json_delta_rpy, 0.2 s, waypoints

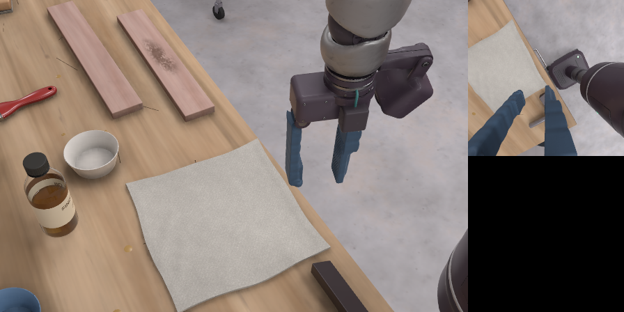R 279 -259 168, -6 0 -100, -93 36 5, 52. Camera 668 127 783, -32 -59 -74, -88 47 1

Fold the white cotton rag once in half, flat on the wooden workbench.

{"arm": {"position": {"x": -6.3, "y": 15.4, "z": -37.4}, "rotation": {"roll": 0.7, "pitch": 0.2, "yaw": 8.5}, "grip": 0.39}}
